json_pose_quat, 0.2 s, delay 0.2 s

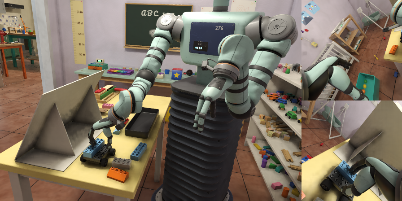R 549 -163 64, 3 -3 -100, 39 -92 4, 43, tips 12 11 104, 18 67 106, 4 66 106. L 470 174 243, 0 0 -100, -100 0 0, 81, tips 13 10 103, 18 -89 104, 3 -90 105. Base. Camera 938 341 457, -75 -57 -33, -61 79 5
{"right": {"position": [0.549, -0.163, 0.064], "rotation": [0.019, 0.979, 0.201, 0.009], "gripper": 0.043, "thumb": [0.012, 0.011, 0.104], "index": [0.018, 0.067, 0.106], "middle": [0.004, 0.066, 0.106]}, "left": {"position": [0.470, 0.174, 0.243], "rotation": [0.001, 0.707, -0.707, 0.000], "gripper": 0.081, "thumb": [0.013, 0.010, 0.103], "index": [0.018, -0.089, 0.104], "middle": [0.003, -0.090, 0.105]}, "base": [0.000, 0.000, 0.000]}

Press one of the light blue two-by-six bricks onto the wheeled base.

{"right": {"position": [0.548, -0.163, 0.066], "rotation": [0.013, 0.979, 0.205, 0.008], "gripper": 0.050, "thumb": [0.012, 0.007, 0.104], "index": [0.018, 0.075, 0.105], "middle": [0.004, 0.076, 0.106]}, "left": {"position": [0.471, 0.174, 0.243], "rotation": [0.001, 0.707, -0.707, -0.001]}}
